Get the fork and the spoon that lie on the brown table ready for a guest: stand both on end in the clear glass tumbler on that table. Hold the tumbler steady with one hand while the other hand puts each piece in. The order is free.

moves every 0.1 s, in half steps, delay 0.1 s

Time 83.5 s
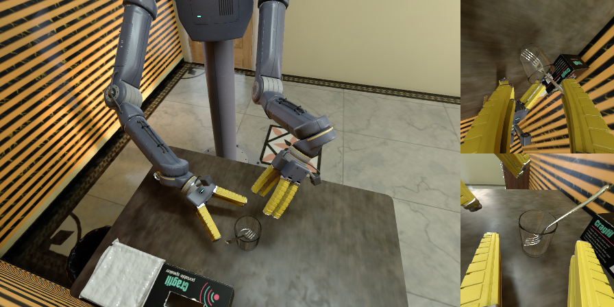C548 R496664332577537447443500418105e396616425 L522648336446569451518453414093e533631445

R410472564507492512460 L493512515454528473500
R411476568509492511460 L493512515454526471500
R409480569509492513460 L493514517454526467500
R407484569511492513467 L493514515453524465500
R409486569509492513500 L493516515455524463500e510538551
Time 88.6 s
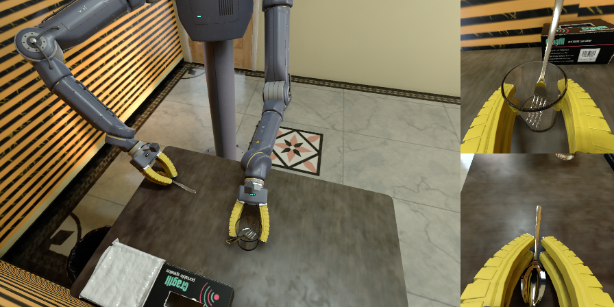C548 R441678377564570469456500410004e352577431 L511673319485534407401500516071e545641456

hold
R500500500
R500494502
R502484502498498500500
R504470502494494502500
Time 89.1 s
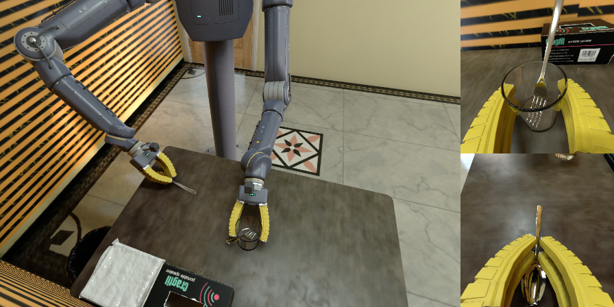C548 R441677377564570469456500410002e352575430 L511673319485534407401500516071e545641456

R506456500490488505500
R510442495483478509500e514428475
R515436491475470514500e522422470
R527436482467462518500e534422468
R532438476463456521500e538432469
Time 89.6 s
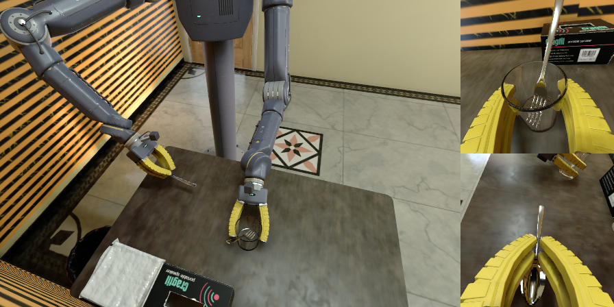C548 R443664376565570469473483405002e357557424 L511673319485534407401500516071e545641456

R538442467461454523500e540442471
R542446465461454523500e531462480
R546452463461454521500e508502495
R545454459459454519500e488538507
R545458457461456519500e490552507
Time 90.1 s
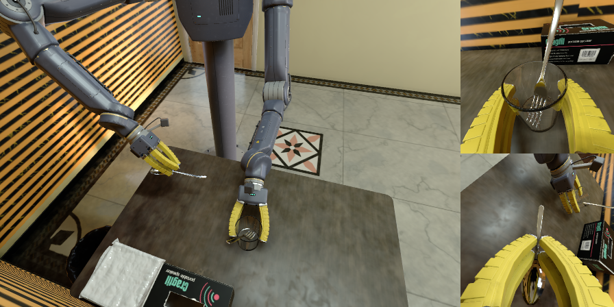C548 R454650367563572471518449416002e362552420 L511673319485534407401500516071e545641456

R547458457461456519500e508536495
R549460454461454519500e527516482
R551462454461454519500
R551466454461454519500
R551468454459454519500
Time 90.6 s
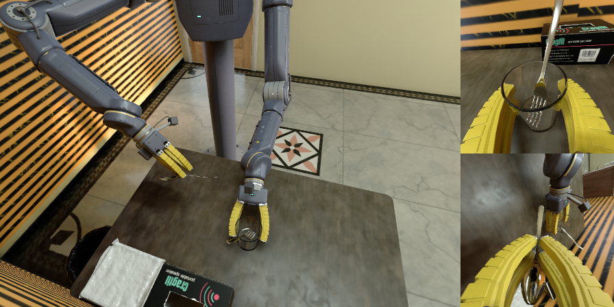C548 R467640356563572472557432453002e368558416 L511673319485534407401500516071e545641456

R551468452459454519500
R553470452461454521500
R555472452461454521500
R555472450461452519500
R555474450461452519500
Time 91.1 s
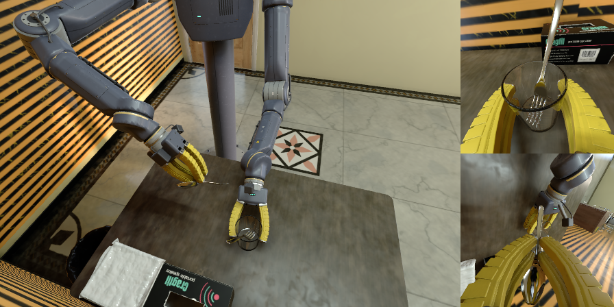C548 R481632344562574473577437506002e381562410 L511673319485534407401500516071e545641456

R555478450461454519500
R555482452461454517500
R553488452461452517500
R551494454461454517500
R549498458465458516500
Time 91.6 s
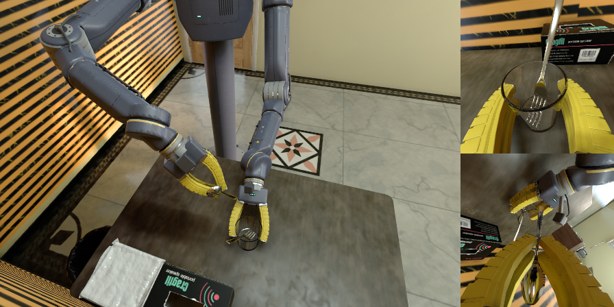C548 R495627331562574475571459557002e399568405 L511673319485534407401500516071e545641456

R540504465471466514500
R528506474477474510500
R517506485484484505500
R507500491
R502500496498498502500e506492498
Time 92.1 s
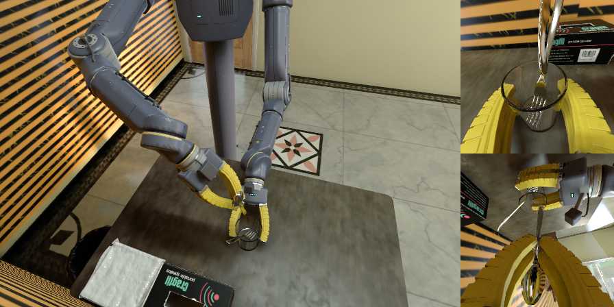C548 R503628324561575475557480580002e410572403 L511673319485534407401500516071e545641456

hold
hold
hold
R500506500498500500500
R498514500498498500500
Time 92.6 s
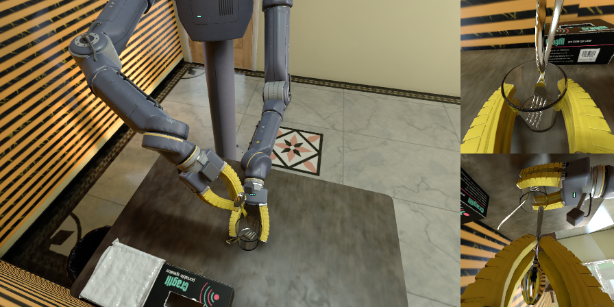C548 R503629324561575475557481580002e411571403 L511673319485534407401500516071e545641456

R496530502496496500500
R496542500496494500500
R496560500496496500500
R498568500496496500500
R500572502
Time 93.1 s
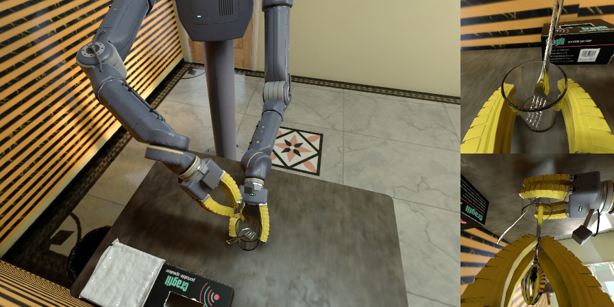C548 R502641324562575475553483583002e412580405 L511673319485534407401500516071e545641456

R500566500
R498556500
R498542500498500500518e512518505
R500528500e510508501
R500514498e506504502
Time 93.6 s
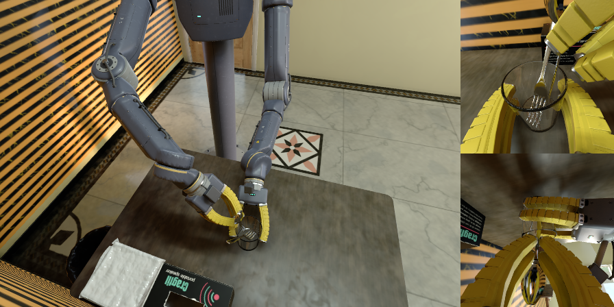C548 R502654324562574475553484583010e416588407 L511673319485534407401500516071e545641456

R500506500e502504502
hold
hold
hold
hold
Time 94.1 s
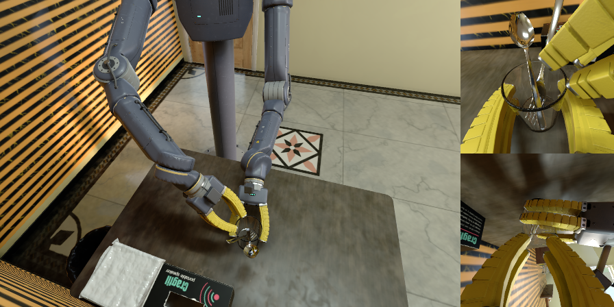C548 R502655324562574475553484583025e417588407 L511673319485534407401500516071e545641456

R492494505 L500500500500500500534
R483486509
R467474516
R456464523500500500540
R444452530502500500540
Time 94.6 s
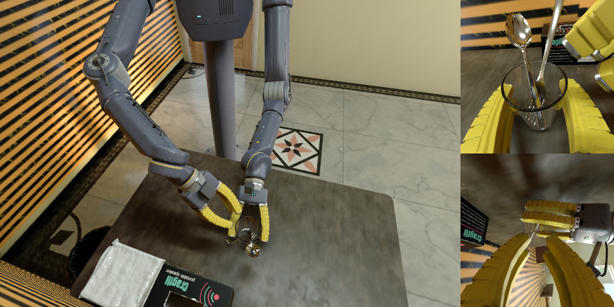C548 R496650327562574474553485583025e406584407 L511673319485534407401500516089e545641456

R438444532502500500540 L500498500
R440438532500500500540 L503494508e499508510
R446440530500498500540 L503490520
R457450523502498500540 L505482540
R471464516502498500534 L510474555
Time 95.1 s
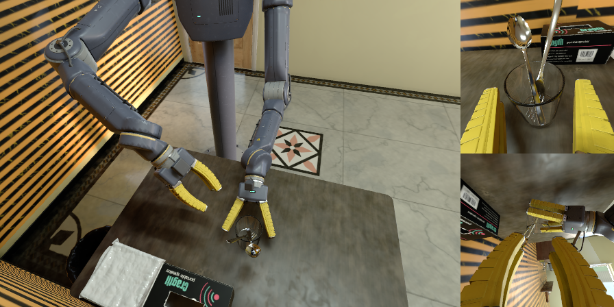C548 R482635335561574474554485583059e386574410 L511671323485534407401500516110e547644460

R485478509 L513464569
R492488505 L513456575
L513452573e526532562
L511452567
L510460551
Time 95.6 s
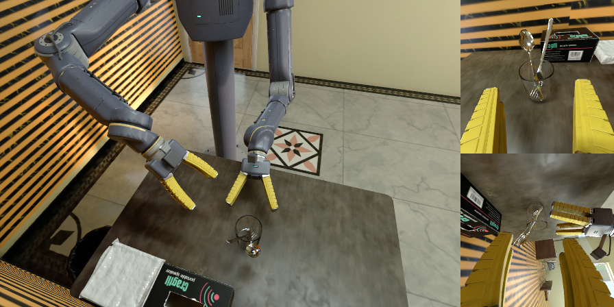C548 R479632336562575475553484583080e383573411 L514660342485534407401500516110e555653476

L506470536
L503482520
L503492508
L502498502
hold
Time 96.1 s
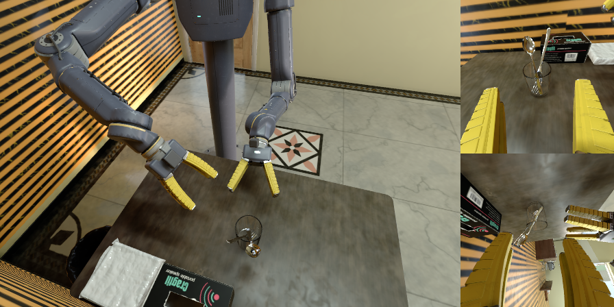C548 R480632336562575475553484583080e383573411 L515655347485534407401500516110e557654479

hold
hold
hold
hold
hold
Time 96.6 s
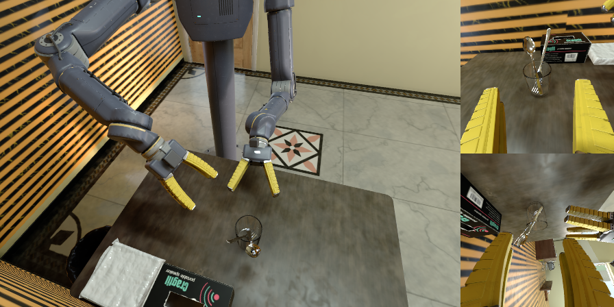C548 R480632336562575475553484583080e383573411 L515655347485534407401500516110e557654479

hold
hold
hold
hold
hold
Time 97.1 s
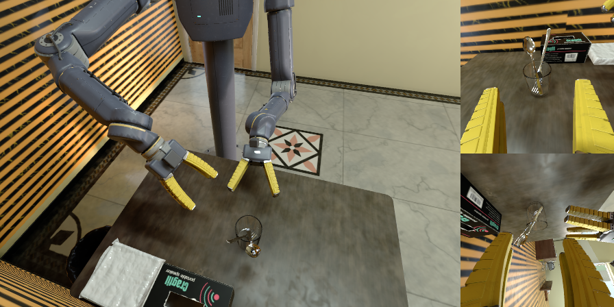C548 R480632336562575475553484583080e383573411 L515655347485534407401500516110e557654479

done
